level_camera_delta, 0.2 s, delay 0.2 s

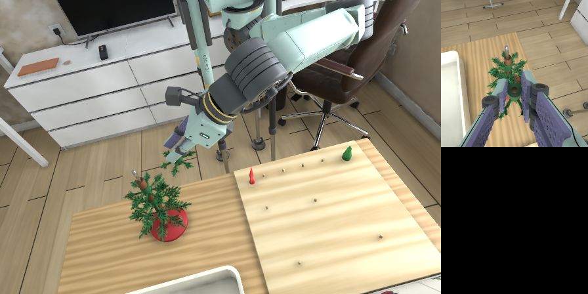R -154 395 346, -70 71 6, 9 0 100, 19. Camera 718, -11 75 65, 99 15 0

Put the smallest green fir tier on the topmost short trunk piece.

R410488494500485501481
